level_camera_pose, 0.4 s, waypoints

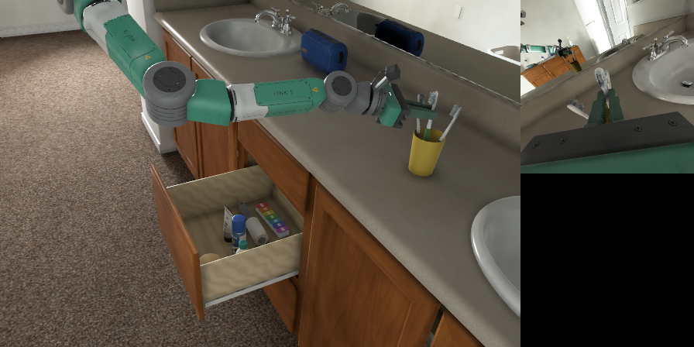R 386 429 879, 98 21 5, 2 12 -99, 7. Base. Camera 1085, 1 56 83, 100 -2 0
R596607470598521505502512401007 B500500500

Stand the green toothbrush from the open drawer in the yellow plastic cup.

R596615470597522505502513401000
